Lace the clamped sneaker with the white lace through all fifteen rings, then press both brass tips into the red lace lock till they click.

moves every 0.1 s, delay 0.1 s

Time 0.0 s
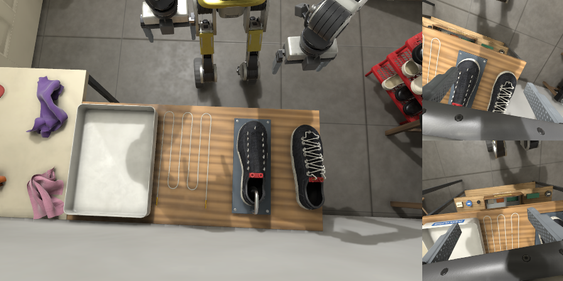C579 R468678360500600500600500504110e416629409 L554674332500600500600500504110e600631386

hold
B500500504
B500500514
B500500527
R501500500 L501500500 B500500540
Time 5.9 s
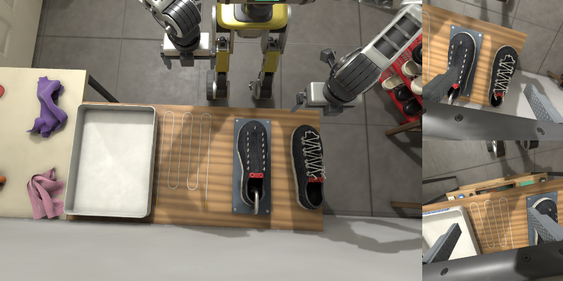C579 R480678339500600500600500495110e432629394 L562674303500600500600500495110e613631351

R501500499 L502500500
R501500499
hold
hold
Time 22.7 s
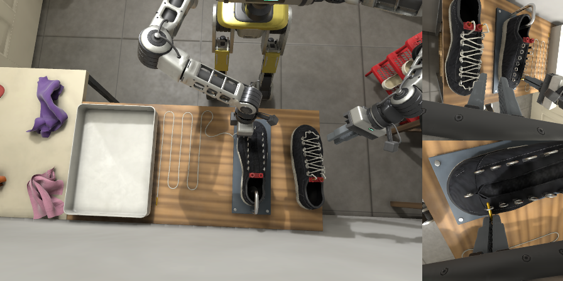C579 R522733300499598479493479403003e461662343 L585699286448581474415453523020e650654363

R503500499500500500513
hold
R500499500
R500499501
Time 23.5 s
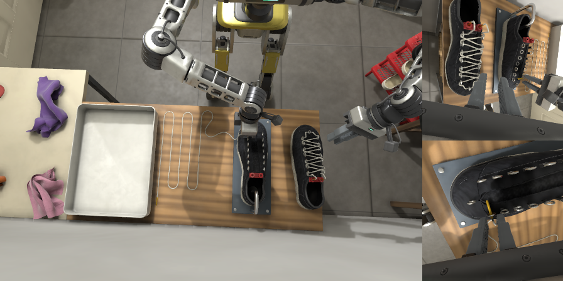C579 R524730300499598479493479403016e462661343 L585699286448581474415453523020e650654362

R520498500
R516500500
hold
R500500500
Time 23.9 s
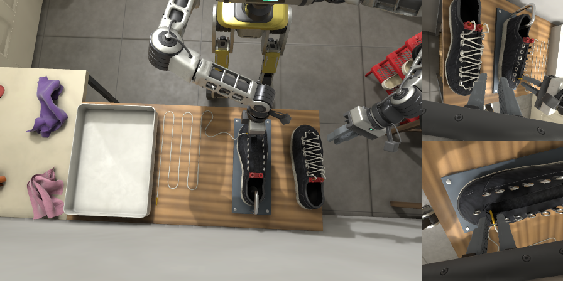C579 R530729300499598479493479402016e467661341 L585699286448581474415453523020e650654362

hold
hold
hold
R501506499
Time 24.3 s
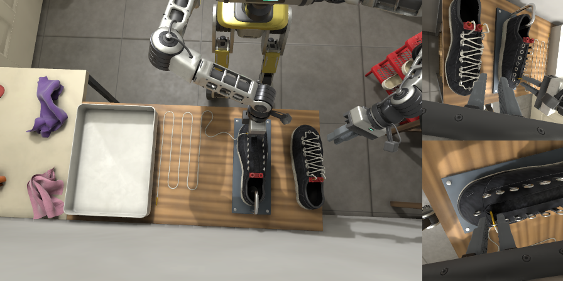C579 R530729300499598479493479403016e466661341 L585699286448581474415453523020e650654363

R503511498
R503513498
R501511498
R500507498
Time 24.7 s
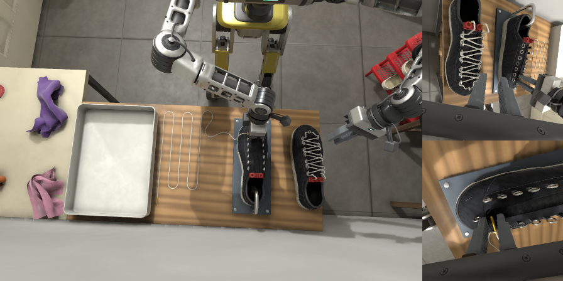C579 R531734299499598479493479402016e468664340 L585699286448581474415453523020e650654362

hold
hold
R500501499500500500484
hold
hold
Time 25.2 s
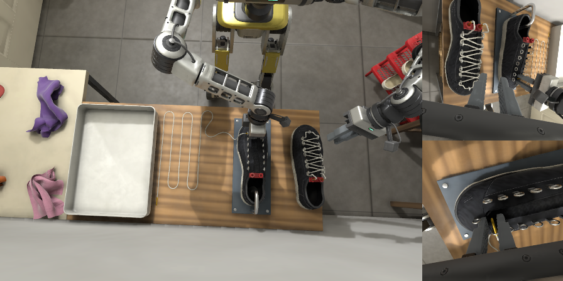C579 R531734299499598479493479403004e468664340 L585699286448581474415453523020e650654363

hold
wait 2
R508494500e508494500
R515487500501501499500
R512484499503506494500
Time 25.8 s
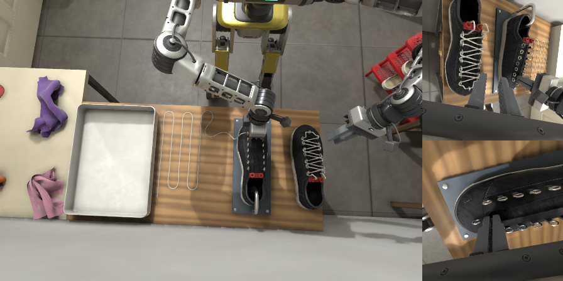C579 R533733299499598479493479402003e471662340 L585699286448581474415453523020e650654362

R505484497507512487500
R499487496512519479500
R499491496515524474500 L496501501
R498492495515526472500 L479504507501499500500
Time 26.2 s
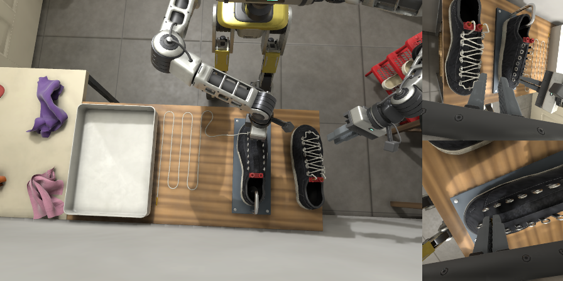C579 R535727298519598490468496405003e462667341 L585699286448581474415453523020e650654362

R498492495515526472500 L460508514501498501500
R497492495516526472500 L447511518501498501500
R497492495516526472500 L444512519502498501500e477481486
R497493495516526472500 L443512520502498501500e471478484
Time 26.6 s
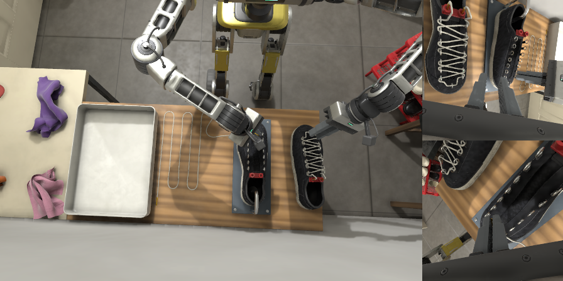C579 R534723295557582495441537428003e447677346 L567703293448581474415452520020e643648358

R497493496516526472500 L444512520501498500500
R497493496515526472500 L447515516501498500500
R497494496514524474500 L452519511501498501500
R497496498509515484500 L464524502
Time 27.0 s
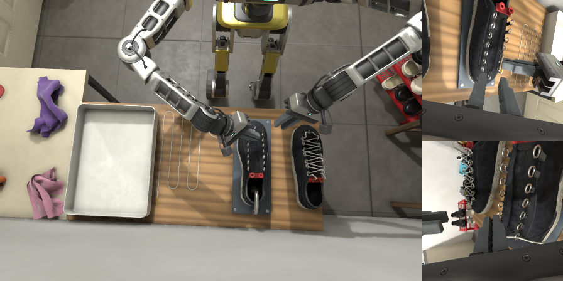C579 R532720293582554482444575466003e435688355 L542709301449582474414451516020e626640350

R499499499 L477525495
L490516495
hold
hold
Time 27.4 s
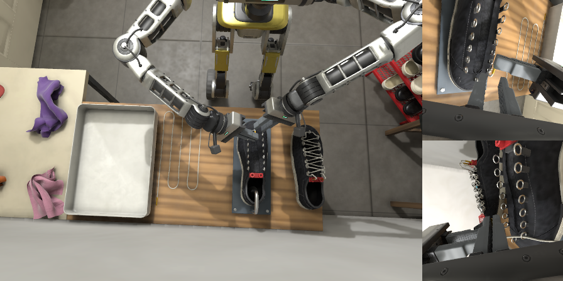C579 R532719293585547477448582474003e434689356 L534717300448582474414451515020e619641346

hold
hold
L500500500
L497503499500501500500
L493510496499502500500
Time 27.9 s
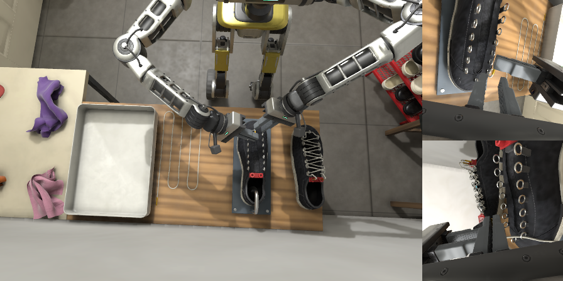C579 R532719293585547478448582474003e434689356 L533718300448581474415451516020e619641345

L492513495499502499500
L495509497
L498504499
hold
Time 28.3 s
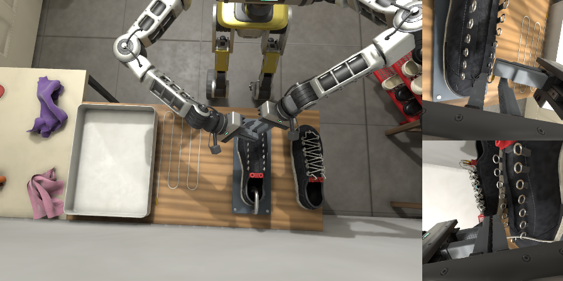C579 R532719293585547478448581474003e434689356 L531722299448582474414451518020e616643343

hold
L500500500500500500480
hold
hold
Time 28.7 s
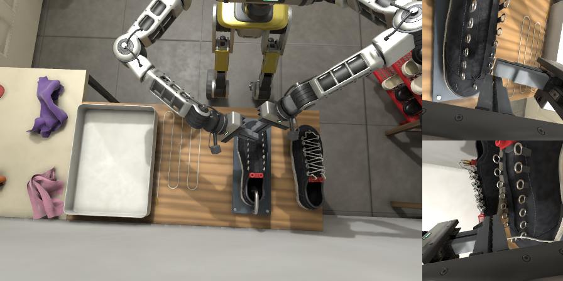C579 R532719293585547478448582474003e434689356 L531722299448582474414451518003e616643343

hold
hold
hold
R500500500500500500511
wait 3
R492495502500500500506
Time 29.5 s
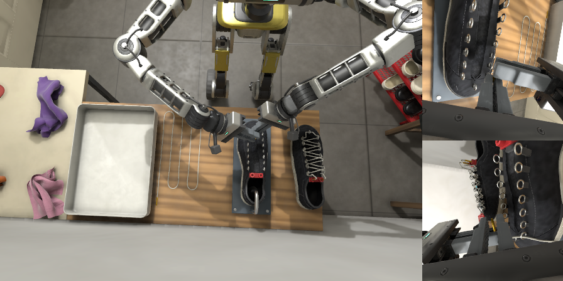C579 R532719293585547478448582474014e434689356 L531722299448582474414451518003e616643343

R476486506
R463479506500502503500 L499501500503491500500
R459476503500503508500 L498503499508474500500
R459475501501504511500e484471516 L497504499511463500500e454468511
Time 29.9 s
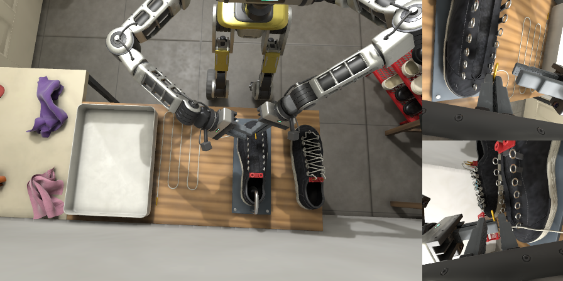C579 R520713295583550476445580475020e426684364 L531722299451583472413451507003e609637345

R458475500501504512500 L498504498513460499500e463483506
R463478499501504512500 L499505497513460499500e476499498
R472483499501503510500 L498505496513460500500e485510491
R482489499500502506500 L499505495513460500500e488515488
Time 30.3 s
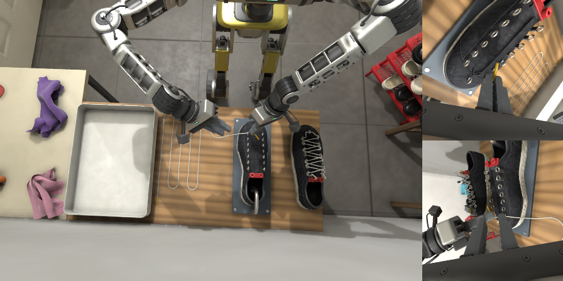C579 R504702296572564472430569480020e422674369 L530724298472589465426457448003e597635345

R492495499 L500505495513460500500e483513490
L500506495513460500500e477510493
L501506494512460500500e476510494
L501508495510469500500
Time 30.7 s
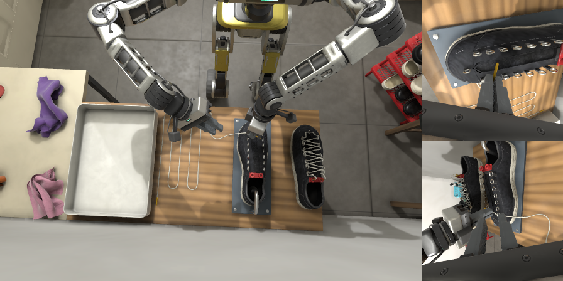C579 R500700296569566471428567481020e422673370 L530727296492596473472472408003e588640342

L501512496505484500500
L501511497
L501505499500499500500
hold
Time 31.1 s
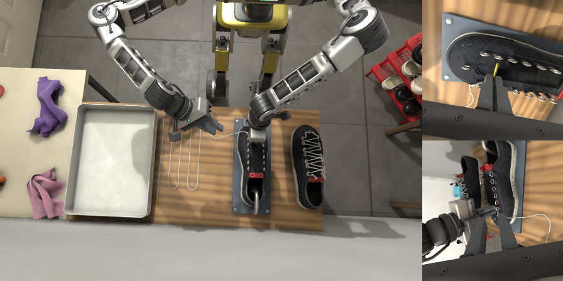C579 R500700296569566471428567481020e422673370 L530731294498598479493478403003e585643340

L500500500
hold
L500501500
L501502500
L503502499
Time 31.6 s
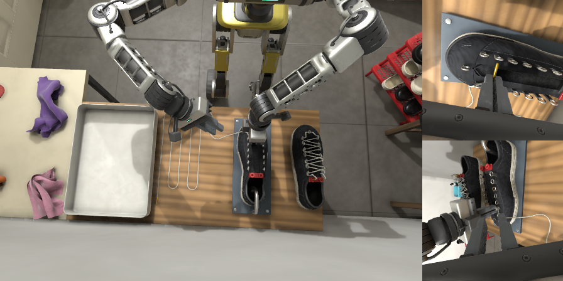C579 R500700296569566471428567481020e422673370 L530731294498598479494479403003e585643340

L507502499
L510502500
L512501499
L510501499
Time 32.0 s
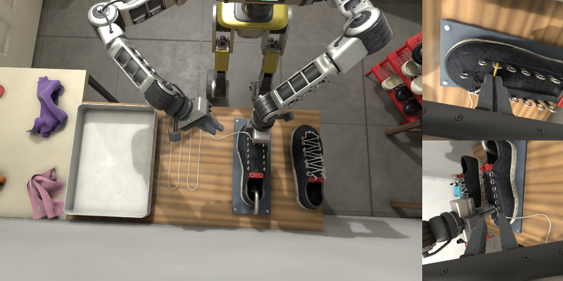C579 R500700296569566471428567481020e422673370 L534732294498598479494479403003e588643340

hold
L501500500500500500513
hold
L500499500
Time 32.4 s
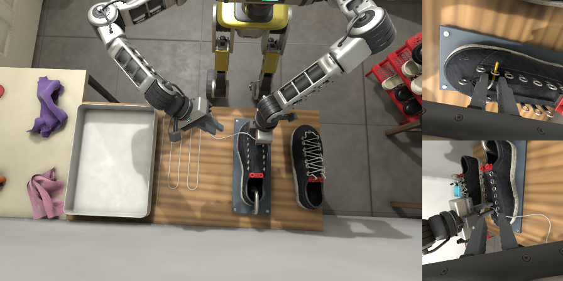C579 R500700296569566471428567481020e422673370 L535732293498598479494479403016e589643340

L500498500
L500494501
L500489503
L507488503
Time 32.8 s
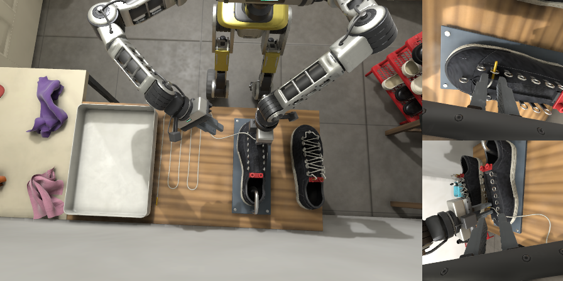C579 R500700296569566471428567481020e422673370 L535729294498598479494479403016e589641341

L521494501
L523499499
L512500499
hold
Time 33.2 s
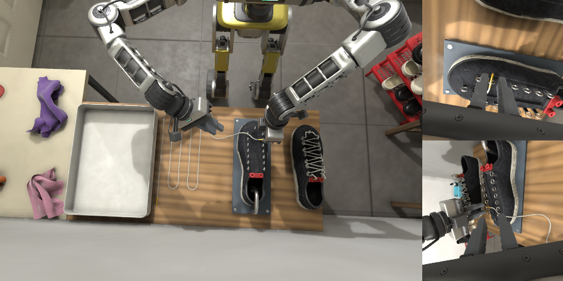C579 R500700296569566471428567481020e422673370 L543728294498598479494478403016e596639342

hold
hold
L501506499
L502511499
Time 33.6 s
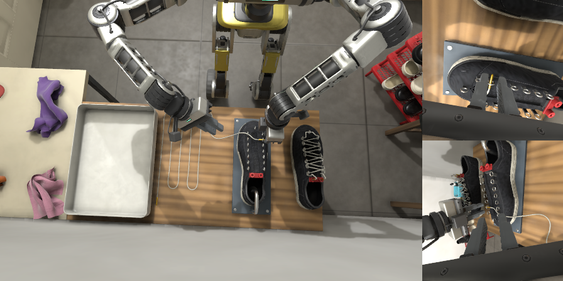C579 R500700296569566471428567481020e422673370 L543729294498598479494479403016e595640341

L501512498
L500510498
L500506498
hold
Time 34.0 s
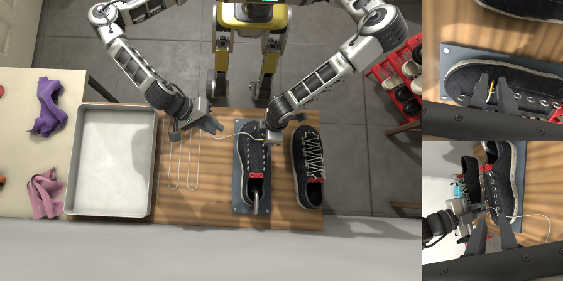C579 R500700296569566471428567481020e422673370 L543733293498598479494479402016e595642340

L500500500
L500500500500500500484
L500500500
hold
